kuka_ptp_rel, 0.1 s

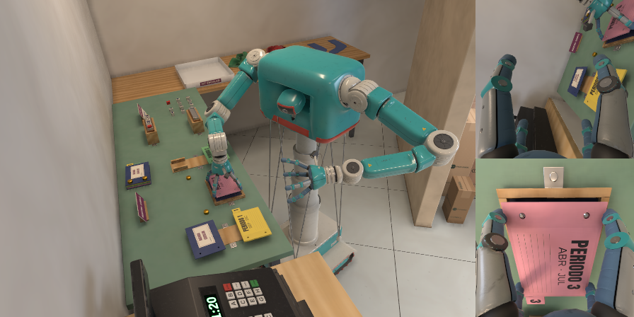R joints 56 12 -50 75 51 -98 125, 472 -42 31, 0 1 -100, 40 -91 -1, 126, tips 0 -80 119, 80 0 119, 0 80 118, -79 0 119. L joints -6 75 -15 128 4 2 130, 429 290 214, 76 -64 -11, -63 -69 -36, 126, tips 0 73 123, 73 0 123, 0 -73 123, -73 0 123. Torso joints 509. Base. Camera 1088 932 964, -48 -66 -57, -77 63 -8

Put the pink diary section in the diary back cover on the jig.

R: PTP_REL {A1 -0.03, A2 0.04, A3 0.00, A4 0.12, A5 0.00, A6 -0.03, A7 0.05}
L: PTP_REL {A1 -0.07, A2 0.00, A3 0.06, A4 0.07, A5 -0.01, A6 -0.04, A7 -0.01}
